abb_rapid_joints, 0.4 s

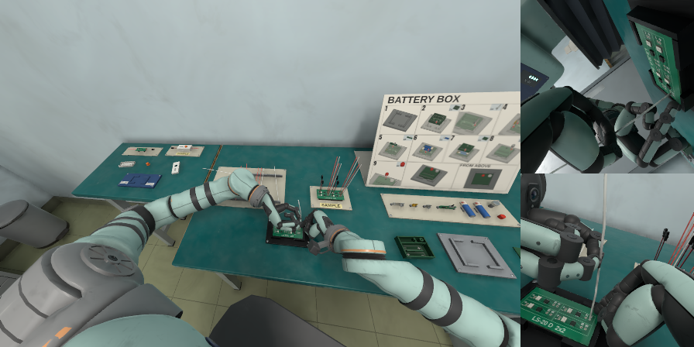R joints 50 31 -63 118 36 -69 104, 405 75 25, -9 54 -84, 96 28 7, 0, tips 18 37 68, 14 40 105, 5 37 63. L joints 25 51 -30 112 -69 67 -1, 393 79 94, 46 -87 -19, 88 47 -3, 0, tips 14 -34 90, 16 -43 92, 6 -38 54. Torso joints 195. Base. Head 29 39. Camera 163 42 532, 55 37 -75, 47 -88 -9
T_ROB_R: MoveAbsJ [49.7,31.4,-63.4,118.3,36.3,-69.1,104.5], vmax, fine, tool0;
T_ROB_R: g_MoveTo 0.0;
T_ROB_R: Set_thumb [17.7,36.8,67.8];
T_ROB_R: Set_index [14.4,40.2,104.6];
T_ROB_R: Set_middle [5.0,36.8,62.8];
T_ROB_L: MoveAbsJ [25.2,51.1,-29.8,112.3,-68.8,67.1,-0.9], vmax, fine, tool0;
T_ROB_L: g_MoveTo 0.0;
T_ROB_L: Set_thumb [14.5,-33.6,90.5];
T_ROB_L: Set_index [16.3,-43.2,91.9];
T_ROB_L: Set_middle [5.6,-37.7,54.1];
Set_torso [195.0];
Set_base [0.0,0.0,0.0];
Set_head [28.5,39.0];

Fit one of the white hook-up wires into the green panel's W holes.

T_ROB_R: MoveAbsJ [49.6,31.3,-63.5,118.2,36.2,-69.1,104.5], vmax, fine, tool0;
T_ROB_R: Set_thumb [17.9,37.6,68.1];
T_ROB_R: Set_index [13.6,40.3,104.7];
T_ROB_R: Set_middle [4.9,36.8,62.7];
T_ROB_L: MoveAbsJ [25.2,51.1,-29.8,112.2,-68.9,67.1,-1.0], vmax, fine, tool0;
T_ROB_L: Set_thumb [14.7,-30.1,90.6];
T_ROB_L: Set_index [16.2,-46.3,92.1];
T_ROB_L: Set_middle [5.6,-37.7,54.0];
Set_base [0.1,0.0,0.0];
